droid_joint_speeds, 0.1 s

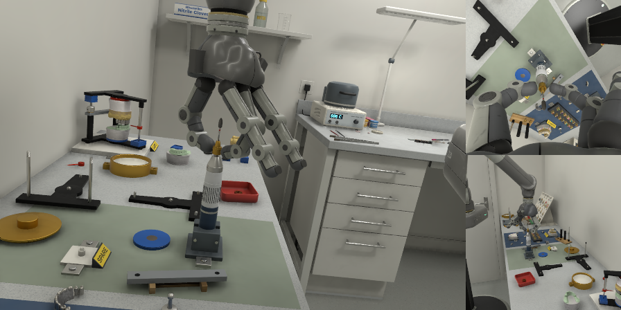R joints 57 34 62 123 -54 58 -143, 479 -32 1027, -5 2 -100, -92 39 5, 20, tips 0 -23 158, 30 125 156, 0 21 160, -30 125 157. Torso joints 852. Camera 293 502 1181, 28 -92 -26, -94 -32 13

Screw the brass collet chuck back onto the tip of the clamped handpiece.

[0.00, -0.01, 0.00, 0.01, 0.00, 0.00, 0.00, 0.91, 0.000, 0.055, -0.001, 0.000, 0.000, 0.000, 0.000, -0.048, 0.000, 0.000, 0.000, 0.000, 0.000]
